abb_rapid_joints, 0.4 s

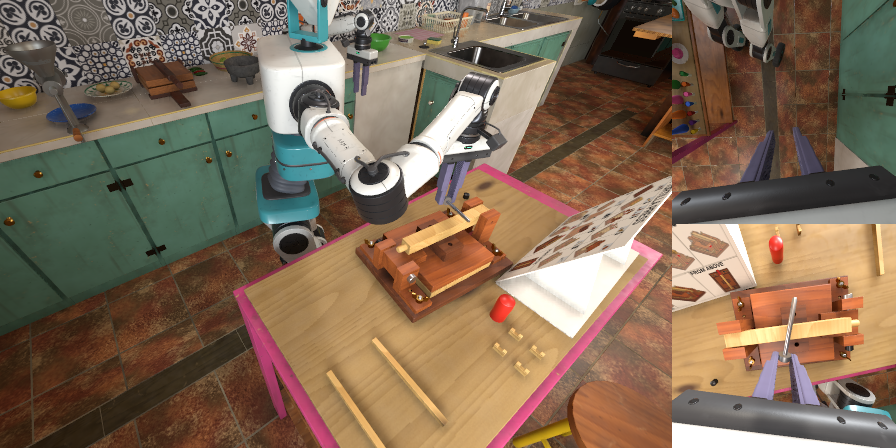R joints 85 85 -66 121 -81 106 126, 339 -390 194, 1 0 -100, -100 -2 -1, 21. L joints 67 85 -51 121 97 -105 66, 340 390 173, 0 0 -100, -49 87 0, 34. Torso joints 385. Base. Camera -68 -939 678, 17 72 -68, 98 -22 1
T_ROB_R: MoveAbsJ [85.3,85.1,-66.3,120.8,-80.5,105.8,126.1], vmax, fine, tool0;
T_ROB_R: g_MoveTo 20.6;
T_ROB_L: MoveAbsJ [66.5,84.6,-50.6,121.3,96.7,-104.6,66.4], vmax, fine, tool0;
T_ROB_L: g_MoveTo 33.6;
Set_torso [385.3];
Set_base [0.0,0.0,0.0];

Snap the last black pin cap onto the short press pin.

T_ROB_R: MoveAbsJ [85.3,85.3,-66.2,120.9,-80.4,105.8,126.0], vmax, fine, tool0;
T_ROB_R: g_MoveTo 0.2;
T_ROB_L: MoveAbsJ [66.5,84.3,-50.7,121.3,96.6,-104.8,66.6], vmax, fine, tool0;
Set_base [0.0,0.0,-10.8];
